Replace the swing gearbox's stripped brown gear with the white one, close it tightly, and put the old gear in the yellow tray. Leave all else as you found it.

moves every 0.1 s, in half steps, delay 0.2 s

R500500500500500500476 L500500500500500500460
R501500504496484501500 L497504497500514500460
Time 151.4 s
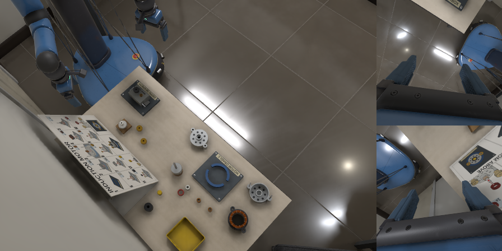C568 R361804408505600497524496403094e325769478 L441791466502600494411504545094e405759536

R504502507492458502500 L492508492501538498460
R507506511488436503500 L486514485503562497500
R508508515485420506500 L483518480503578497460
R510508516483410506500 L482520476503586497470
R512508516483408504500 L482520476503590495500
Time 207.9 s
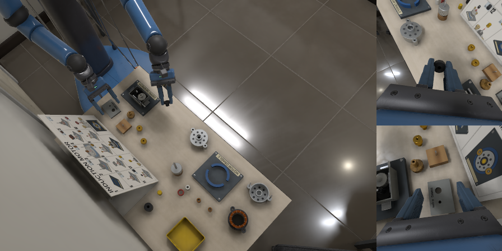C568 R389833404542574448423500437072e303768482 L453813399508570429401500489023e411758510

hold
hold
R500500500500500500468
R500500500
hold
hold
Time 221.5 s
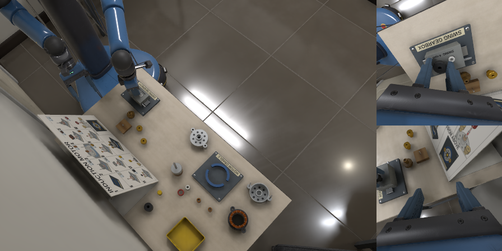C568 R368815412537574444416500445070e287761498 L417825422500600500545500411031e401754499

L500498500498384500500
L500498500498384500500
L500500502500384502500
L500500500500384502500
L500500500500384500500
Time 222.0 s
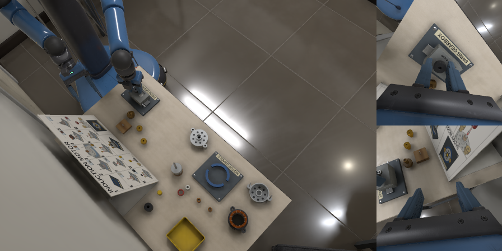C568 R368815412537574444416500445070e287761498 L417825422500600500599500513031e401754499

L500500500500384500500
L500500500500384500500
L500498500500384500500
L500498500498384500500
L500498500498384500500
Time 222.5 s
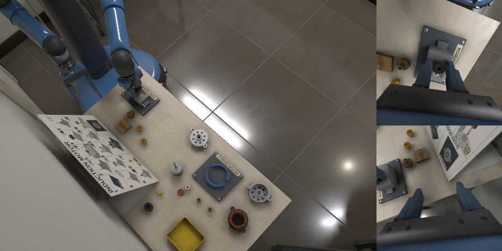C568 R368815412537574444416500445070e287761498 L417825422500600500542500591031e401753499

L500500500500384502500
L500500500500384502500
L500500500500384500500
L500500500500384500500
L500498500500384500500
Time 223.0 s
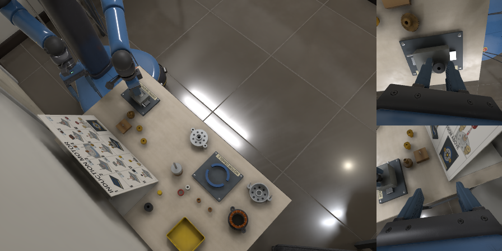C568 R368815412537574444416500445070e287761498 L417825422500600500429500570031e401753499

L500498500500392500484
L500500500500432500500
L500500500
hold
hold
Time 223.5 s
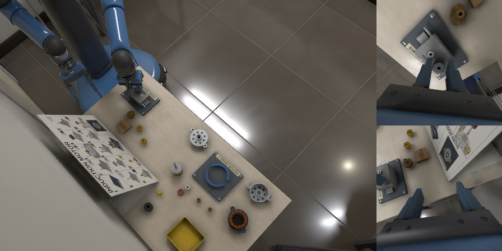C568 R368815412537574444416500445070e287761498 L417825422500600500400500503031e401753499

hold
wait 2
L498498500500550500500
L498498500500598500500
L498498500500614500500
L498498500500616500500
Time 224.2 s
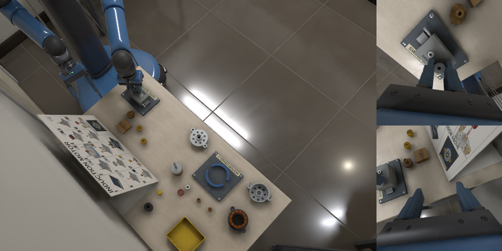C568 R368815412537574444416500445070e287761497 L417825422500600500404500529024e401753499

L498498500500616500500
L498498500500616500500
L498498500500616500500
L498498500500616500500
L498498500500616500500
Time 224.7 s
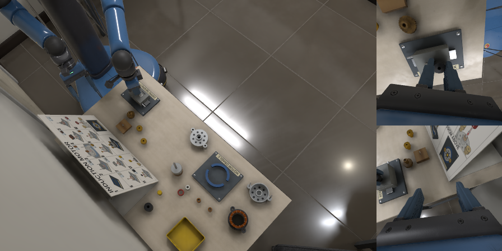C568 R368815412537574444416500445070e287761497 L417825422500600500495500600024e401753499

L498498500500616500500
L498498500500616500500
L498498500500616500500
L498498500498616500500
L498498500500616500500
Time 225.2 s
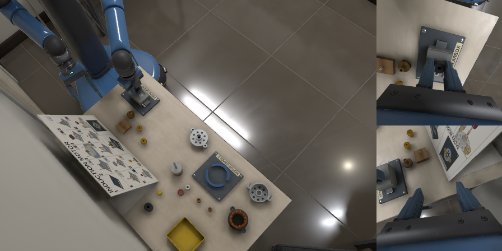C568 R368815412537574444416500445070e287761498 L417825422500600500582500558024e401753499

L498498500500616500500
L498498500500616500500
L498498500500618500500
L498498500500616500500
L498498500500616500500
